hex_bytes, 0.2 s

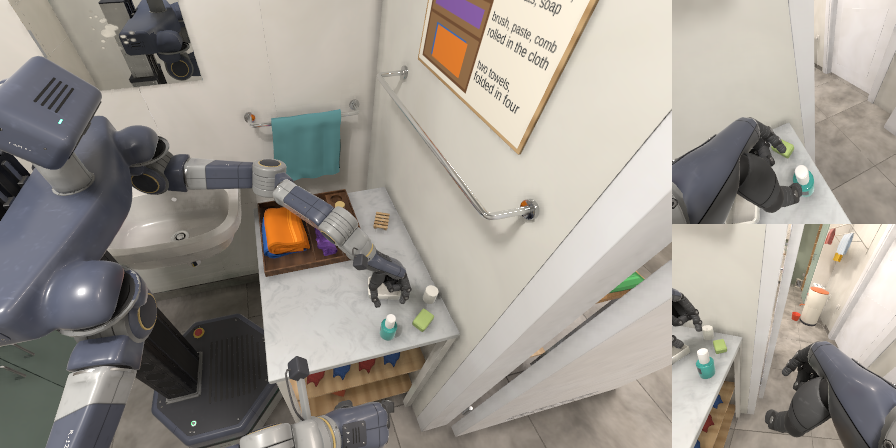R 52 658 146, 13 90 42, 99 -13 -2, 34, tips 15 13 125, 15 80 125, 6 43 74, -10 40 66, -21 39 60. L 128 703 384, 6 91 -42, -99 0 -15, 30, tips 15 -16 124, 15 -78 125, 7 -44 74, -10 -40 66, -21 -39 59. Base. Camera 850, -1 74 67, 100 1 0

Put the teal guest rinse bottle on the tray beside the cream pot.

800800800800800800A6C8008008008008008008008008008008008008008008007F6800830800800800B7A7FC7DD800800829800800800800800800800800800800800800800
